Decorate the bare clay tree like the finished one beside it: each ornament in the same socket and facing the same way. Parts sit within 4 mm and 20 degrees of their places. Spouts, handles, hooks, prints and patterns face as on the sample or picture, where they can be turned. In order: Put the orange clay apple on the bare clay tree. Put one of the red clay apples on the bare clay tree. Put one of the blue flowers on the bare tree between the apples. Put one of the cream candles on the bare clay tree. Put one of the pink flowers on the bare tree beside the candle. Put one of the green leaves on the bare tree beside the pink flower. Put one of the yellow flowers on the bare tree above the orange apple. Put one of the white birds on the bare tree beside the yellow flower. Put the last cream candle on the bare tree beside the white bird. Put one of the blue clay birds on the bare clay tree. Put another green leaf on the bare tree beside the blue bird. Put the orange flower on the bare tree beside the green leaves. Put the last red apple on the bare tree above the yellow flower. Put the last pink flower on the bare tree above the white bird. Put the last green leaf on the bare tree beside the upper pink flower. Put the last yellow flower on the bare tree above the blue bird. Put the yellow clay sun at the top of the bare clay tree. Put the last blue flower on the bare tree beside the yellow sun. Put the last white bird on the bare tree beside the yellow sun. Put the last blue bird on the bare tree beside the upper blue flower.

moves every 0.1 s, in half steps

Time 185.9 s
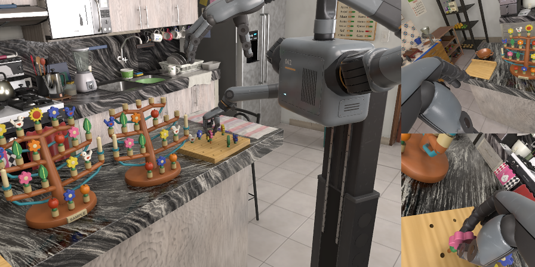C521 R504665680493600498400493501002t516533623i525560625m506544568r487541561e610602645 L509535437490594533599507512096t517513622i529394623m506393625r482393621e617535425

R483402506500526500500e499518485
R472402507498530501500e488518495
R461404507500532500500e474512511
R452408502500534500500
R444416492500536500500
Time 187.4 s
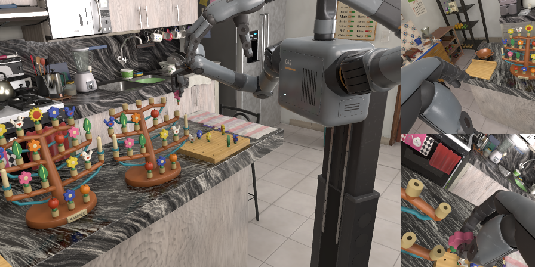C521 R467609653494600505443493582002t516533624i525560625m506544567r487541559e560605655 L509535438490594533599507512096t517513622i529394623m506393625r482393621e617535425

R427488441500528500500e386480484
R451516458498522501500e432494481
R476542479498514501500e477508485
R494546492
R500534500
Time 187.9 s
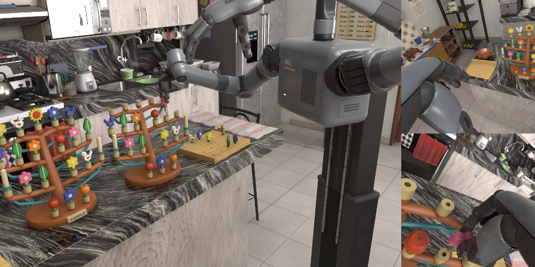C521 R455614643495600505458493591002t516533624i525560625m506544567r487541559e545604651 L508535437490594534599507512096t517513622i529394623m506393625r482393621e617535425

R502518504
R501506502500500500500
R501500497
hold
hold
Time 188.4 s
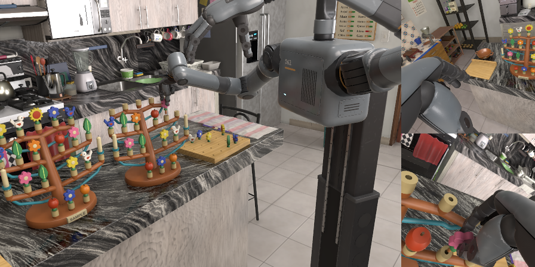C521 R455617644495600505458493591002t516533624i525560625m506544567r487541559e546605651 L508535437490594534599507512096t517513622i529394623m506393625r482393621e617535425

hold
R501502502
R501504502
R500508500
R499508498
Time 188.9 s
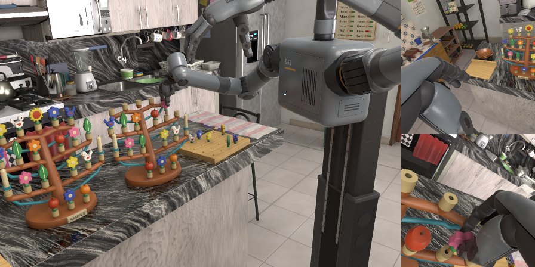C521 R455617644495600505458493591002t516533624i525560625m506544567r487541559e546605651 L509535438490594533599507512096t517513622i529394623m506393625r482393621e617535425

R502512499
R502514499
R500516500
R501516502
R501514502
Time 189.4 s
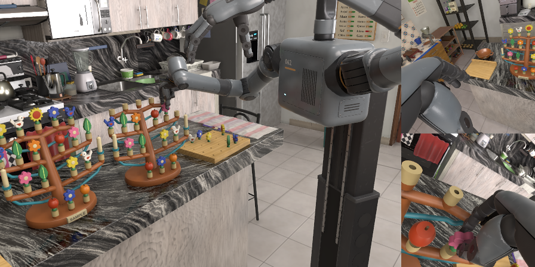C521 R456622644495600505458493591002t516533624i525560625m506544567r487541559e547606651 L509535437490594534599507512096t517513622i529394623m506393625r482393621e617535425

R500512500
hold
R500502500
hold
Rt503506498
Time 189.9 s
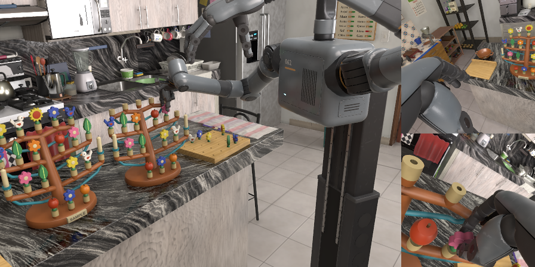C521 R455623644495600505458493591002t516533624i525560625m506544567r487541559e548607651 L509535437490594534599507512096t517513622i529394623m506393625r482393621e617535425

R502500499t502505499i499495499
Rt501502500i500498500
Rt499500500i500501500
Rt499499500
Rt499498500i500502500
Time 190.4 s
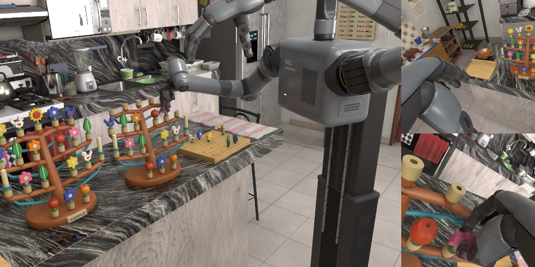C521 R456623644495600505458493591004t516532624i525561625m506544567r487541559e548607651 L509535437490594534599507512096t517513622i529394623m506393625r482393621e617535425

Rt500497500i500502500
Rt500494500i500505500m500500501r500500501
Rt501493500i501507500m500500504r500499504
Ri501505500m500500505r500499505
Rm500500505r500499505
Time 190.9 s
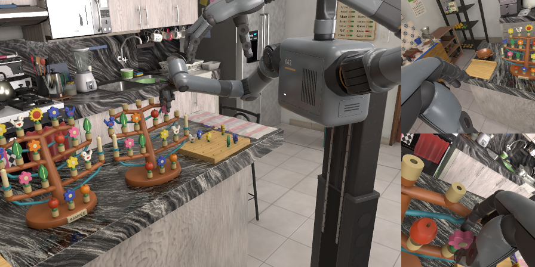C521 R456623644495600505458493591015t517524624i525568625m506544571r487540563e548607651 L509535437490594534599507512096t517513622i529394623m506393625r482393621e617535425

hold
Rm500500502r500500502
hold
Rm500500501
Rt500501500
hold
R501498497
R501486497
R500472500
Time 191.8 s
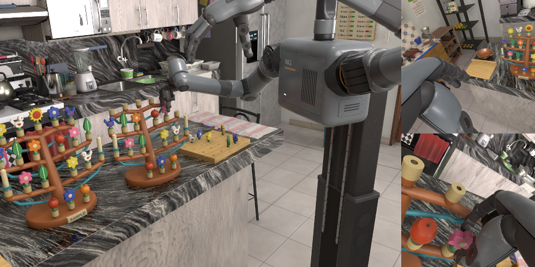C521 R456622643495600505458493591015t517524624i525568625m506544575r487540566e548606651 L509535437490594534599507512096t517513622i529394623m506393625r482393621e617535425

R501456502e486484507
R506448504
R529470517500492500500
R555504533500484500500
R569534543500476500500
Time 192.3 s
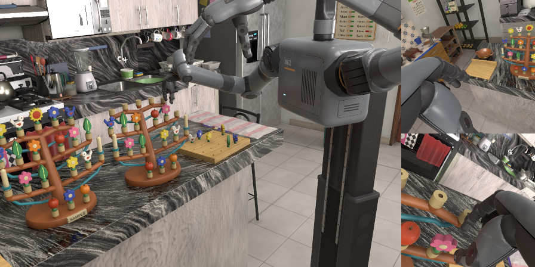C521 R461615647495600505453493588015t517524624i525568625m506544575r487540566e553605654 L508535437490594534599506512096t517513622i529394623m506393625r482393621e617536425

R574552548500472500500
R573562550500468500500e639500503
R568564549500466500500e634490494
R561562550500466500500e623486486
R557562554500466500500e610480482
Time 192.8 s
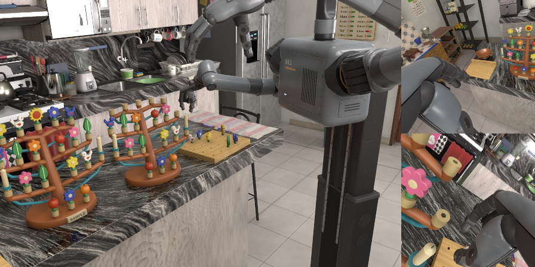C521 R480631660494600503429494570015t517524624i525569625m506544575r487540566e588605654 L509535438490594534599507512096t517513622i529394623m506393625r482393621e617535424

R551560559500464500500
R547560561500464500500
R557558554500464500500e569478476
R570558541500466500500e568498456
R583554525501468502500e566512439
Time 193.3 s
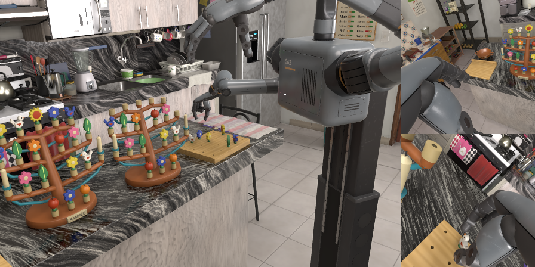C521 R496647675493600501410494543015t517524624i525569625m506544575r487540566e609599647 L508535438490594533599507512096t517513622i529394623m506393625r482393621e617535425

R588550514500470500500e559514436
R591548512500472500500e550512436
R589546515500474500500e540510441
R582546519500478500500e532502457
R571542520499482498500e525488478
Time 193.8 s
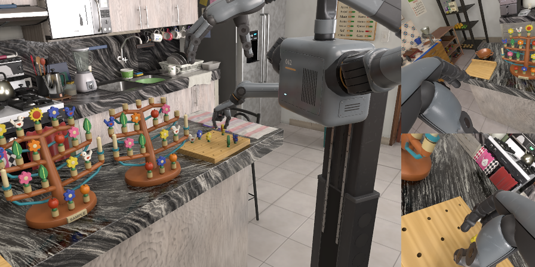C521 R519659679492600499402492520015t517524624i525569625m506544575r487540566e622602631 L509535437490594534599507512096t517513622i529394623m506393625r482393621e617535425

R549538517499490498500
R529530512
R513518504
hold
hold
